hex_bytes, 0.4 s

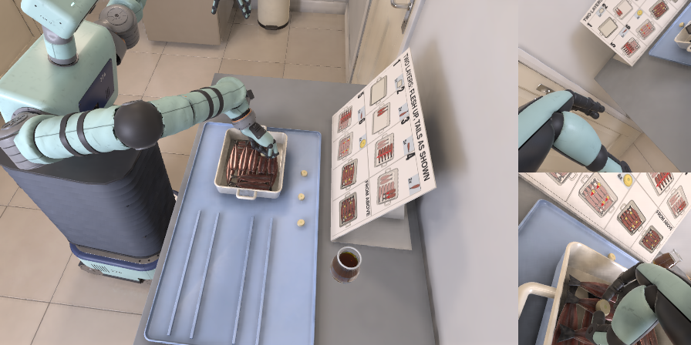R 11 809 649, 2 100 -1, 79 -3 -61, 8, tips 14 24 90, 15 53 92, 5 36 57. L -87 602 1016, 0 100 0, -98 0 20, 81, tips 13 10 103, 18 -89 104, 3 -90 105. Base. Camera 827, 0 81 59, 100 0 0

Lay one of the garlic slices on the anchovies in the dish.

800800800800800800DE28017D48087FE82C80B800800800800800800800800800000800800800800800800800800800800800800
